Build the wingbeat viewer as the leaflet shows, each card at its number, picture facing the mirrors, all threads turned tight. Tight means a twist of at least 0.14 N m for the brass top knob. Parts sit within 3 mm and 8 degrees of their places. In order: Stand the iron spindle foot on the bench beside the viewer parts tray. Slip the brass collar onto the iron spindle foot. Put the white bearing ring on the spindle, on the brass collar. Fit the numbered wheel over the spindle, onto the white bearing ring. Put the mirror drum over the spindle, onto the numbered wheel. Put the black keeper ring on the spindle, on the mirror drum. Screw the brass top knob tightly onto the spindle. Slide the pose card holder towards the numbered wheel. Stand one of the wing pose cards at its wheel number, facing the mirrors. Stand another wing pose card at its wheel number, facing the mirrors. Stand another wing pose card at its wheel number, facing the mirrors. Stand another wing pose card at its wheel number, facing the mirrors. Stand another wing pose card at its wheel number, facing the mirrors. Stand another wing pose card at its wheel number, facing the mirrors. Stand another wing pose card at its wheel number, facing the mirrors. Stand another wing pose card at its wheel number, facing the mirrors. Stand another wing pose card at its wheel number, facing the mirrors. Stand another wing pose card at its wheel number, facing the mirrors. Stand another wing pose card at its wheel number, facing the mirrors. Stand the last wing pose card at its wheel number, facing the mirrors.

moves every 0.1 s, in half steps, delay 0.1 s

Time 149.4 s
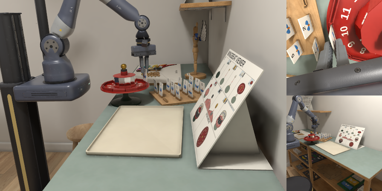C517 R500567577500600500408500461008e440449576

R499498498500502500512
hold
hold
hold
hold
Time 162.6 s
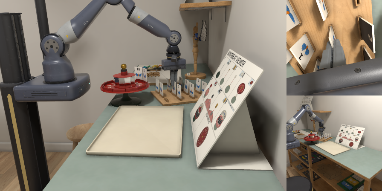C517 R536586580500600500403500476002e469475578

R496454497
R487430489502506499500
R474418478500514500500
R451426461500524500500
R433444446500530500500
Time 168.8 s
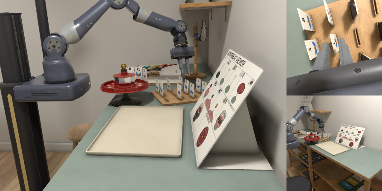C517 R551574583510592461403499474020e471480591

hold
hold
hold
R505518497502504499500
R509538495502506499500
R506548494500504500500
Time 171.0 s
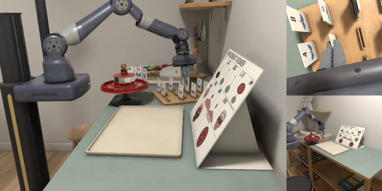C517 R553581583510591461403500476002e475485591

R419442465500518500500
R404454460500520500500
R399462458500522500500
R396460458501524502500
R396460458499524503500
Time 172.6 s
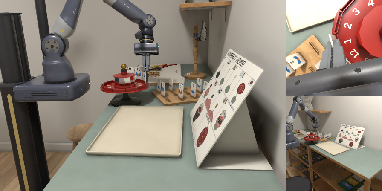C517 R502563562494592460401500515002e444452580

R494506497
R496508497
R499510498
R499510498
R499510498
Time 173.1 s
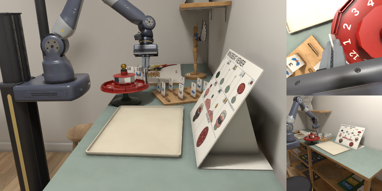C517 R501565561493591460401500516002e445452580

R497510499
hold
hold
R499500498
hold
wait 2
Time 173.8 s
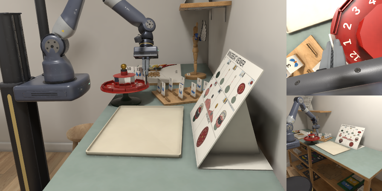C517 R501567561493591460401500516002e446453580

R499498507500494500500
R502498515500484500500
R502498524500474500500
R501500530500466500500
R500500532500464500500
R496498534500462500500
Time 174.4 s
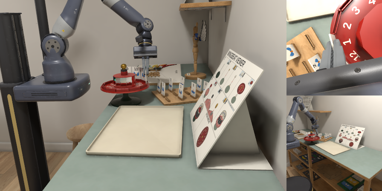C517 R502567567502591459400500495002e444451583

R493498532502462499500
R493498529502464499500
R493500525500472500500
R494500515500482500510
R497498506500490500507
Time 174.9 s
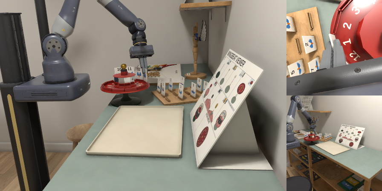C517 R501567575514591462406500465002e439449586

hold
hold
R499500498500502500512
hold
hold
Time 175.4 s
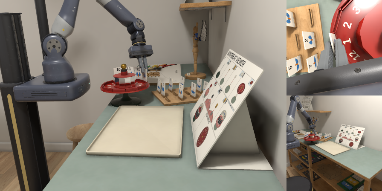C517 R500567576515591462407500463013e439449586

hold
hold
hold
hold
hold
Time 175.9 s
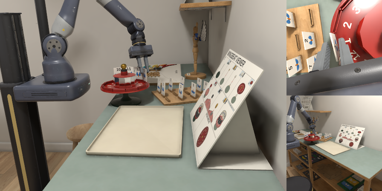C517 R500567576515591462407500463020e439449586

R497480499
R497456499
R499430498
R503420498503500501500
R523460496514504504500
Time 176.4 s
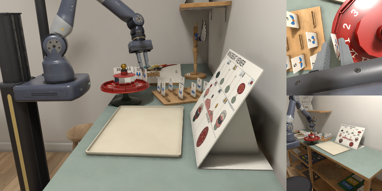C517 R501556576515591462407500463020e430445584

R544516496524506510500
R558554497530508513500
R559572499532510512500
R556578498533510509500
R552572498529508507500
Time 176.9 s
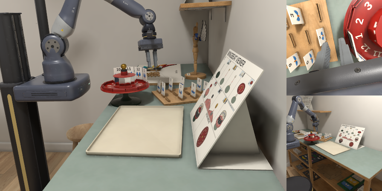C517 R512563575505598482405499468020e444451580

R542556497524506505500
R526534497515504503500
R511516499507502501500
hold
R498498501
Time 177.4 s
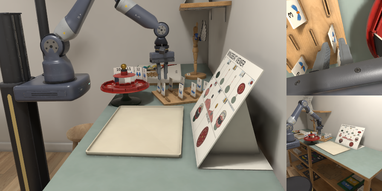C517 R522576575500600500404500473020e458462575

hold
R498502501
R496518505500504500500
R496536509500506500500
R497542506500506500500
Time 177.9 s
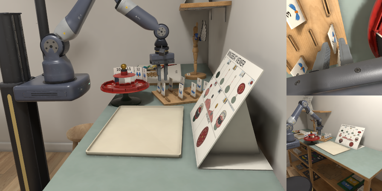C517 R522579576500600500403500475020e459463576

R498540501
R497524499
hold
hold
R499498498502500499480
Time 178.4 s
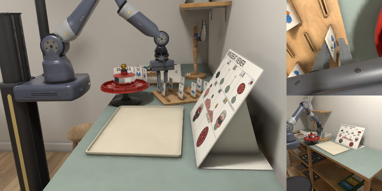C517 R521586577500600500403500477020e462467576

R499498498
R497498499500500500500
hold
hold
hold
R497480499
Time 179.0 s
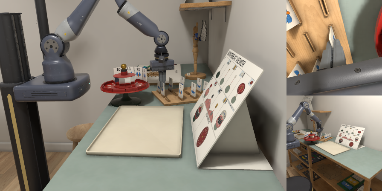C517 R521586577500600500403500477002e462466576

R498460497
R494440490500506500500
R488428479500514500500
R479432466500524500500
R474446457500532500500
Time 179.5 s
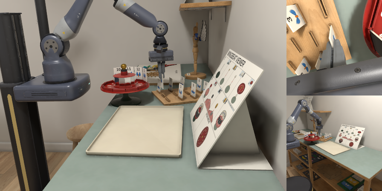C517 R520572574500600500401500484002e456460575

R471452452500534500500
R467456457500532500500
R447472468500526500500
R433488478500520500500
R441500492500512500500
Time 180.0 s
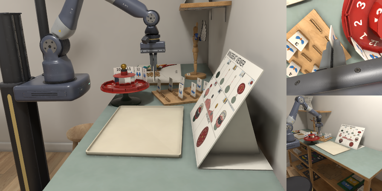C517 R509562563501600500401501512002e445452571

R459506500
R479506503499500503500
R491502500
hold
hold
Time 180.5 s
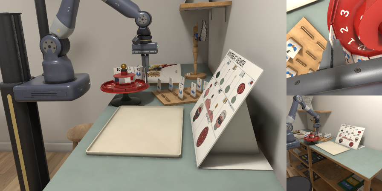C517 R502563563500600500401500515002e439449571

hold
R498502501
R498506501
R497508499
R499508498
R499510498
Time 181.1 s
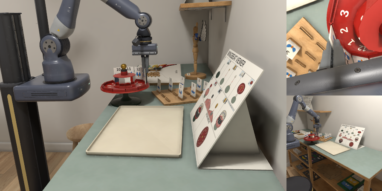C517 R502565563500600500401500515002e440449571

R499510498
R497510499
R498508501
hold
hold
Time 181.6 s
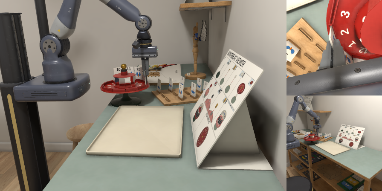C517 R502567563500600500401500515002e442450570

hold
R498500505500492500500
R501500513500484500500
R499500523500474500500
R499498531502468499500
R498498533502464499500
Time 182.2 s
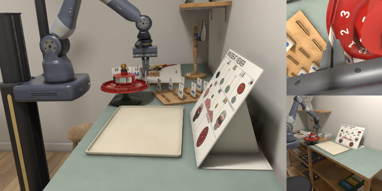C517 R502567567500600500400500501002e442450572

R495500532500462500500
R493500532500462500500
R490500531500466500500
R490498524500472500500
R493498516500480500510
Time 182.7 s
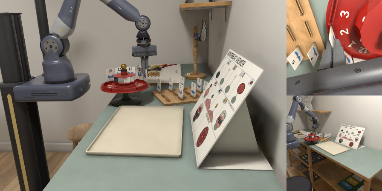C517 R500567576500600500406500466002e440449576

R497500506502490499507
R498500501
hold
R497498499500502500512
hold
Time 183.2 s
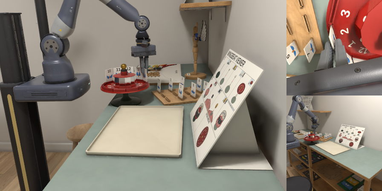C517 R500568577500600500408500462013e440449576

hold
hold
hold
hold
R499480498
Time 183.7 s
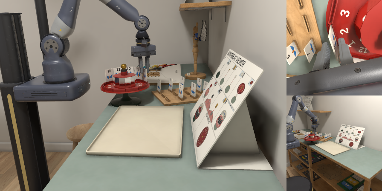C517 R500567577500600500407500462020e440449576

R502460499
R513446495
R528444489500502500500
R551478480500504500500
R572520473500506500500
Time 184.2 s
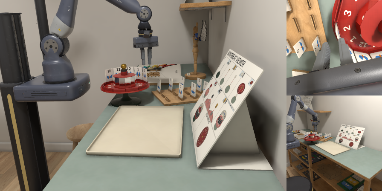C517 R505556575501600500407501463020e436447576

R582544470500508500500
R582544470500508500500
R580542471500506500500
R580544471499506498500
R576542471499506498500
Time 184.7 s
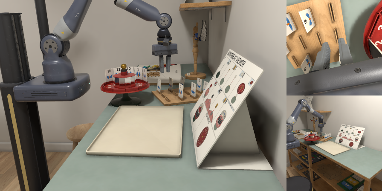C517 R529569567500600500405500470020e459463572

R570538474499506498500
R554528481500506500500
R536518487
R517508493
hold
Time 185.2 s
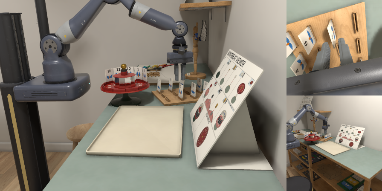C517 R542576563499600500404499473020e469475569

hold
R497498499
R497502499
R495518496499504498500
R493536492499506498500
R494544494502504499500
